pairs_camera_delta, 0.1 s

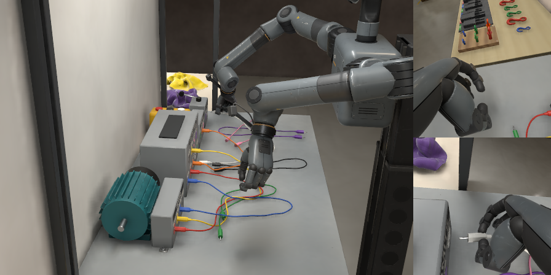R 56 -103 2255, -38 85 37, 51 -14 85, 0, tips 15 33 108, 25 55 109, 6 45 62, -14 44 55. L 93 124 1327, -37 81 46, -19 -55 82, 9, tips 17 -28 107, 26 -65 109, 6 -43 75, -13 -40 66. Base. Camera 847, 1 -92 -40

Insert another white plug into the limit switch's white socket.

R: position x=-1 y=+0 z=+0 rotation rx=-0.1 ry=+0.9 rz=-0.2 grip=+1 thumb thumb_x=+5 thumb_y=+13 thumb_z=-6 index index_x=-1 index_y=-11 index_z=-7 middle middle_x=+0 middle_y=+0 middle_z=-1 ring ring_x=+0 ring_y=+0 ring_z=+0 | L: position x=+0 y=+0 z=+0 grip=+1 thumb thumb_x=+0 thumb_y=+0 thumb_z=+0 index index_x=+0 index_y=+1 index_z=+0 middle middle_x=+0 middle_y=+0 middle_z=-1 ring ring_x=+0 ring_y=+0 ring_z=+0 | base forward=+0 left=+0 turn_left=+0.0
